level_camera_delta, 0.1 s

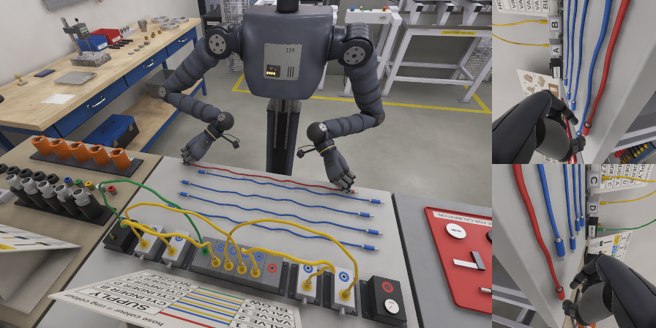R -267 644 699, -75 64 16, -25 -5 -97, 10, tips 15 29 124, 15 65 125, 7 43 74, -10 40 66, -22 39 60. L 334 645 535, 72 64 -25, 29 6 96, 10, tips 15 -29 124, 15 -65 125, 7 -43 74, -10 -40 66, -22 -39 60. Base. Camera 674, -3 70 72, 100 4 0

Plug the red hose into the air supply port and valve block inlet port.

R500515500500500500501t500499501i500500500m500500500r500500500l500500499 L500515500500500500500t500501500i500500500m500500500l500500500 B500500500
